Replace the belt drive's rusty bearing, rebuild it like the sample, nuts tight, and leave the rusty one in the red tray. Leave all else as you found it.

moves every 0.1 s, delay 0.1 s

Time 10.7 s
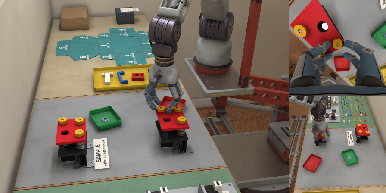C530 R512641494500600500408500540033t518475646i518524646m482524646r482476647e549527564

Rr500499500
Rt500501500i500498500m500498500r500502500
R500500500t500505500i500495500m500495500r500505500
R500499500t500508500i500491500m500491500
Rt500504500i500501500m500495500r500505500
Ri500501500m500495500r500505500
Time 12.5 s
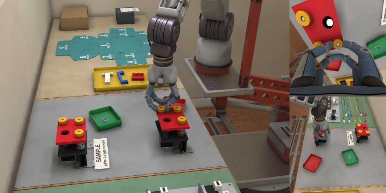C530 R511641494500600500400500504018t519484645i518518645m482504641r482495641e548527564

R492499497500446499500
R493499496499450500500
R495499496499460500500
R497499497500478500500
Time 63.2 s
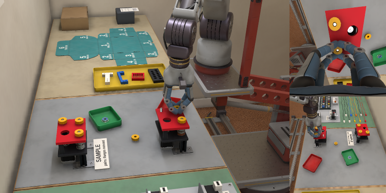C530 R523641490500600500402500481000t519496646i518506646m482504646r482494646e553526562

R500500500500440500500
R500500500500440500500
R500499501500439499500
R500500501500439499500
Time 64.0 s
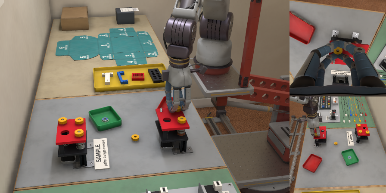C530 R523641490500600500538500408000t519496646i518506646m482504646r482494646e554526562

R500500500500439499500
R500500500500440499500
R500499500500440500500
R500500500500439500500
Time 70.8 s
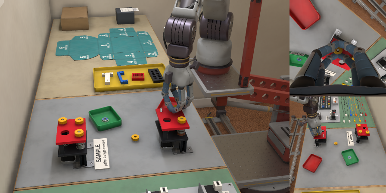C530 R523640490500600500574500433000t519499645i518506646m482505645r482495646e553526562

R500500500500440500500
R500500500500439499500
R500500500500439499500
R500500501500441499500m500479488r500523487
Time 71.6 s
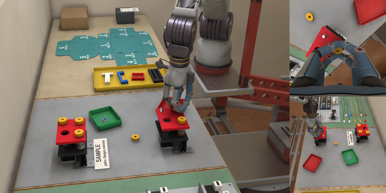C530 R523640490500600500563500578000t519498644i518505646m482506645r482495646e554526562

Rt500488502i500511502
R500500500t500496501i500505501r500495501
R500500500500503500500r500498500
R500500500500516500500t500501500
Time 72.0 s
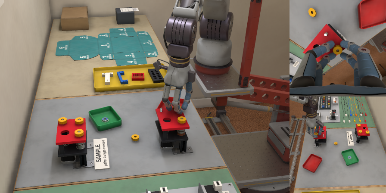C530 R523640490500600500556500583015t519484647i518515647m482514646r482486647e554526563

R500500500500531500500
R500500500500545500500
R500500500500555501500i500499500
R500500500500559501500
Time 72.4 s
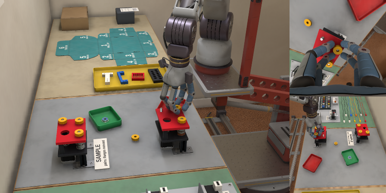C530 R523640490500600500585500553014t519485647i518515647m482515646r482485647e554526563

R500500500500560501500
R500500500500561500500
R500500500500561500500
R500500500500560501500
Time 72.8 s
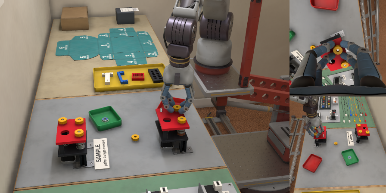C530 R523640490500600500595500469013t519485647i518514647m482515646r482485647e554526563

R500500500500560501500
R500500500500560501500
R500500500500560500500
R500500500500561500500
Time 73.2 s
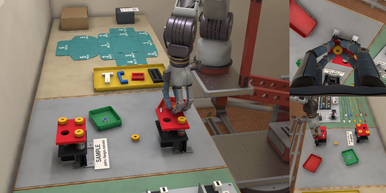C530 R523640490500600500536500407013t519485647i518514647m482515646r482485647e554526563

R500500500500561500500
R500500500500560501500
R500500500500560501500
R500500500500560501500
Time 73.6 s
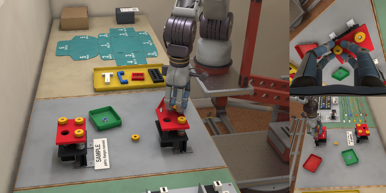C530 R523640490500600500451500413013t519485647i518514647m482515646r482485647e554526563

R500500500500560500500
R500500500500561500500
R500500500500561501500
R500500500500560501500
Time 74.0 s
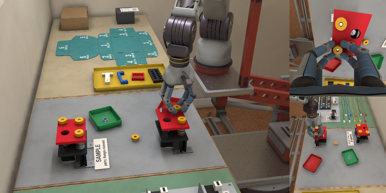C530 R523640490500600500401500483013t519485647i518514647m482515646r482485647e554526563

R500500500500560500500
R500500500500560500500
R500500500501560501500
R500500500501561501500
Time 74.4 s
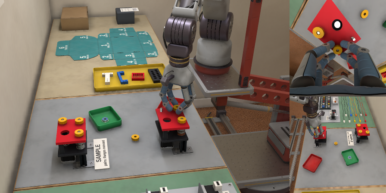C530 R523640490500600500424500565013t519485647i518514647m482515646r482485647e553526563

R500500500500559501500t500502500i500498500m500499500r500502500
R500500500500551501500t500505500i500494500m500495500r500505500
R500500500500540500500t500505500
R500500500500523500500t500505500i500494500m500495500r500505500
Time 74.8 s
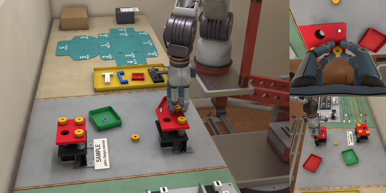C530 R523640490500600500497500600010t519487647i518513647m482514647r482487647e554526563

R500500500500509500500t500505500i500494500m500495500r500505500
Rt500505500m500495500r500505500
Rt500504500m500495500r500505500
R500500500500497500500t500505498i500492496m500493497r500507497
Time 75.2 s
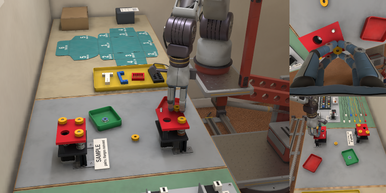C530 R523640490500600500519500598000t519492647i518507647m482509647r482491647e554526563

R500500500500484500500t500512494i500482491m500484492r500517492
R500500500500469500500t500518490i500474485m500476486r500525486
R500500500500455500500t500518490i500473485m500476486r500525486
R500500500500445499500i500474485
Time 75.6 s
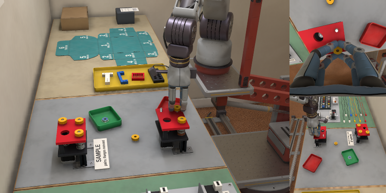C530 R523640490500600500496500600000t519495646i518506647m482505646r482495646e554526563

R500500500500440499500
R500500500500439499500
R500499500499440499500
R500500500499440499500
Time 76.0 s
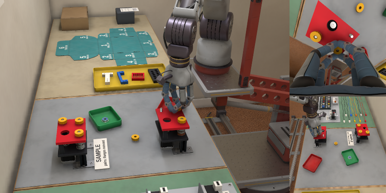C530 R523640490500600501423500563000t519495646i518505647m482505646r482495646e554526562

R500500500500440500500
R500500500500439500500
R500499500500439499500
R500499500500440499500
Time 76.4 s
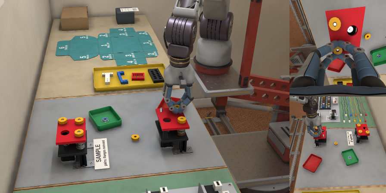C530 R523640490500600500402500481000t519495646i518505647m482505646r482495646e554526563

R500500500500440499500
R500500500500439499500
R500500500500439499500
R500500500500440500500
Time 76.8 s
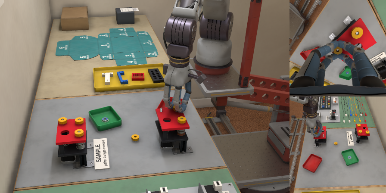C530 R523640490500600500453500412000t519495646i518505647m482505646r482495646e554526563

R500500500500440500500
R500499501500439499500
R500500501500439499500
R500500500500440499500
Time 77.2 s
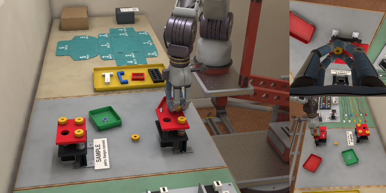C530 R523640490500600500538500408000t519495646i518505647m482505646r482495646e554526563

R500500500500440499500
R500500500500440499500
R500500500500439500500
R500500500500439500500
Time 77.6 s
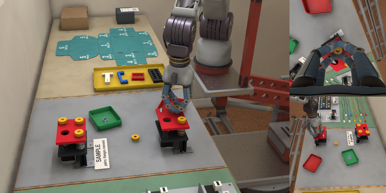C530 R523640490500600500596500471000t519495646i518505647m482505646r482495646e553526563

R500499501500440499500
R500500501500441499500m500477487
R500500500500449500500t499511494i500482490m500484491r500516491
R500500500500460500500t499499498i500497496m500498497r500502497
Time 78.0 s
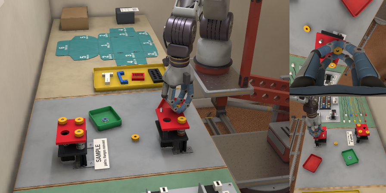C530 R523640490500600500584500555000t519495646i518505647m482505646r482495646e554526563

R500500500500476500500t500491500i500508499m500508500r500492500
Rt500491500i500509500m500509501r500491500
Rt500493501
Rm500505501
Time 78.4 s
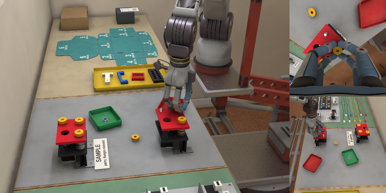C530 R523640490500600500557500582006t519488646i518510645m482510646r482490646e554526563

R500500500500503500500
R500500500500515500500m500501500
R500500500500530500500
R500500500500545500500
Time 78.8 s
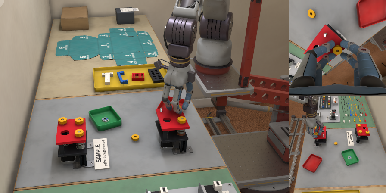C530 R523640490500600500564500577013t519486646i518514646m482515647r482485646e554526563

R500500500500555500500
R500500500500559501500
R500500500500559501500
R500500500500559501500
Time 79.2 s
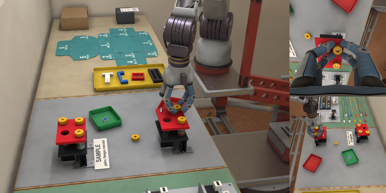C530 R523640490500600500599500513013t519486646i518514646m482515646r482485646e554526563

R500500500500560500500
R500500500500560500500
R500500500500560501500t500498500i500502500m500502500r500498500
R500500500500559501500t500494500i500506500m500506500r500494500
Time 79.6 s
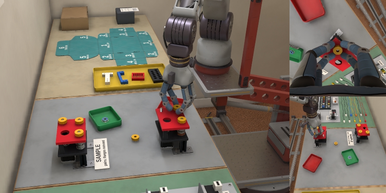C530 R523640490500600500574500433013t519486646i518514646m482515646r482485646e554526563

R500500500500559500500t500492500i500508500m500508500r500492500
R499500500500560500500m500506500
R499500501500560501500
R497500503500559501500
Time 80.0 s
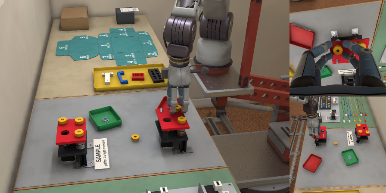C530 R523640490500600500496500400027t519478646i518521646m482521646r482479646e554526563

R495500506500559500500
R496500509500560500500
R499500511500558501500t500501500i500499500m500498500r500501500
R503500508500550501500t500505500i500495500m500495500r500504500
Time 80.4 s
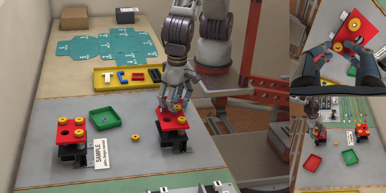C530 R521640492500600500421500439029t519477646i518523646m482522647r482477646e553525564

R504500504500540500500t500508500i500492500m500492500r500508500
R503500501500523500500t500504500i500494500m500495500r500510500
R501500500500508500500t500499500i500501500m500495500r500504500
Rm500496500r500504500
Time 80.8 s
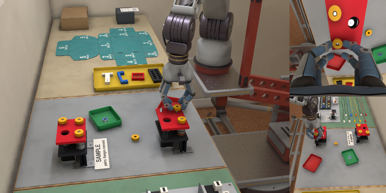C530 R523640494500600500400500492022t518481647i518519647m482516647r482483646e554524566

Rt500507498i500491497m500494498r500505498
R500500500500498500500t500513496i500483494m500488494r500512495
R498500499500486500500t500517494i500477491m500483491r500517492
R496500499500472500500t500515494m500487493
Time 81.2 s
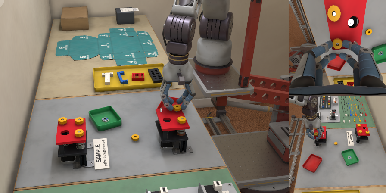C530 R523640494500600500400500492021t518482647i518518646m482510645r482490645e554524566

R494500498500459499500t500515494m500490496
R493500496500450499500
R494500494500446500500
R495500493500446500500
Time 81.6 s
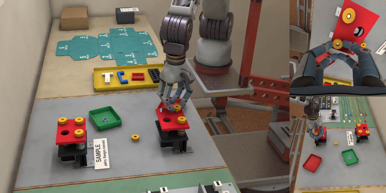C530 R520640493500600500419500441020t519482647i518518646m482506643r482494643e553525565

R496500493500446499500
R498500492500445499500
R500500492500445500500
R501500492500445500500
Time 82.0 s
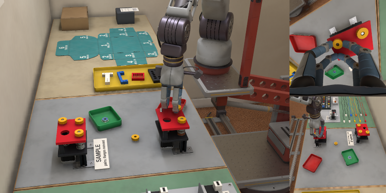C530 R519640490500600500486500401020t519482647i518518646m482506643r482494643e551527563

R503500492500446499500
R504500493500446499500
R505500494500445499500
R507500495500445499500
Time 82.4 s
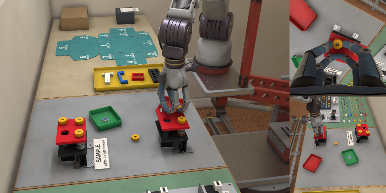C530 R520640487500600500561500421020t518482647i518518646m482506643r482494643e552528560

R508500497499446499500
R508499498499446500500
R508499500500445500500
R508500501500447500500
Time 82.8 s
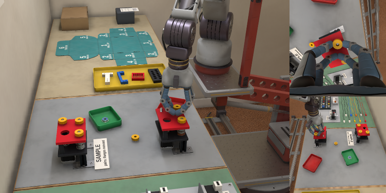C530 R523640485500600500599500489020t518482647i518518646m482506643r482494643e553528560

R507499502500454499500
R505498503500464499500
R502498502500479500500
hold
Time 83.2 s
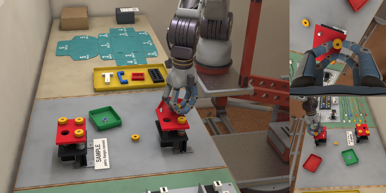C530 R526639486500600500585500553020t518482647i518518646m482506643r482494643e554527561

R500500500500499500500
hold
R500499500
R500494500
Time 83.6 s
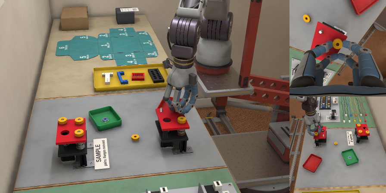C530 R526639486500600500581500559020t518482647i518518646m482506643r482494643e555527561

R499490499500502500500
R491489494500510500500
R482491488500520500500
R472494482500534500500
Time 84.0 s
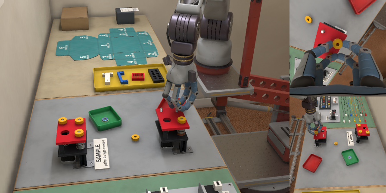C530 R524636485500600500584500554020t518482647i518518646m482506643r482494643e554527561

R466496478500545501500
R464498479500550501500
R466499482500551500500
R468502485500552500500
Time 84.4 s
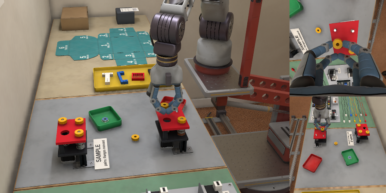C530 R511634477500600500600500497020t518482647i518518646m482506643r482494643e548533555

R470505486500553501500
R473508489500553501500
R475512492500552501500
R479516495500552501500
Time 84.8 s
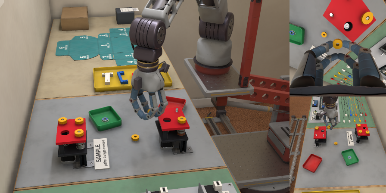C530 R498635471500600500570500428020t518482647i518518646m482506643r482494643e540541549

R482520497500552501500
R487524499500552501500
R490528501500552501500
R494531502500552500500
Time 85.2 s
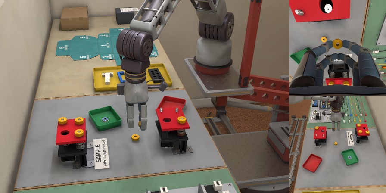C530 R490644470500600500501500400020t518482647i518518646m482506643r482494643e535547545

R497533503500551500500
R501535504500546501500
R502533503500538501500
R502525502500522500500
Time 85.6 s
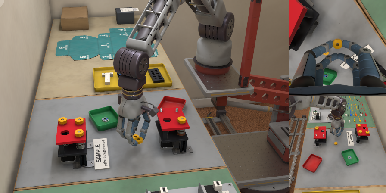C530 R489658471500600500434500425020t518482647i518518646m482506643r482494643e532552542

R501515501500508500500
R500508500
R500506500t500512496i500484494m500493497r500507497
R500503500t500504499i500494499m500498499r500502499
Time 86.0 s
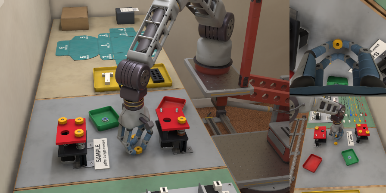C530 R489666471500600500420500440020t518482647i518518646m482506643r482494643e531555541

Rt500499500i500501500m500501500r500499500
hold
Ri500501500m500501500
Rt500500499i500501500m500501500r500499500
